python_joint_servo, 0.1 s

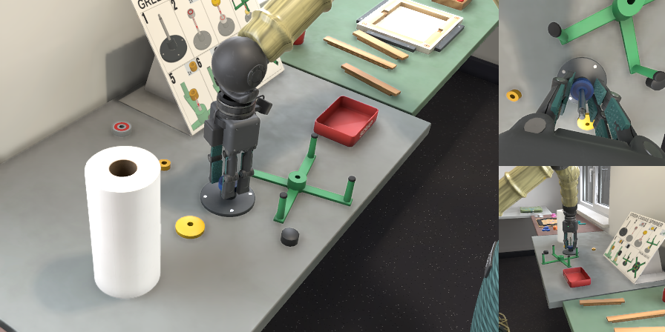R joints 132 22 48 113 -58 -58 12, 650 -21 47, 0 0 -100, -82 58 0, 35. Torso joints 400. Camera 299 802 779, 28 -74 -62, -90 -42 9
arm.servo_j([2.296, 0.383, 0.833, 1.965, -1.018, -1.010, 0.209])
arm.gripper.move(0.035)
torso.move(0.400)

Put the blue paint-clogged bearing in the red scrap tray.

arm.servo_j([2.319, 0.389, 0.846, 1.962, -0.995, -1.033, 0.200])
arm.gripper.move(0.021)
torso.move(0.401)
